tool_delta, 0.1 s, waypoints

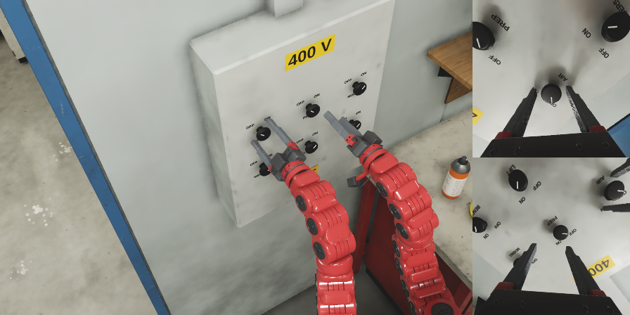R 172 995 920, -47 0 88, -62 -71 -33, 60. L -18 996 885, -48 0 88, -60 73 -33, 60. Camera 2506, -7 77 63, 100 9 0

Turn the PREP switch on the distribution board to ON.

R500500500 L500500495500500501500
